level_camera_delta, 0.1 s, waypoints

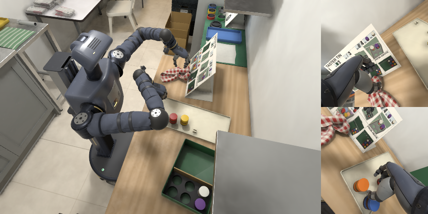R -7 886 721, 1 100 -8, 100 0 8, 32, tips 15 14 124, 15 79 125, 6 43 75, -10 40 66, -21 39 60. L 129 797 915, 0 100 0, -99 0 16, 40, tips 15 -19 124, 21 -74 125, 4 -75 125, -12 -75 122, -28 -77 109. Base. Camera 1002, 0 81 59, 100 0 0

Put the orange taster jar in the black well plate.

R498517506500500500501t500499500i500500500m500500500r500500500l500500500 L500500500500500500499t500500500i500500500m500501500r500500500l500500500 B500500500
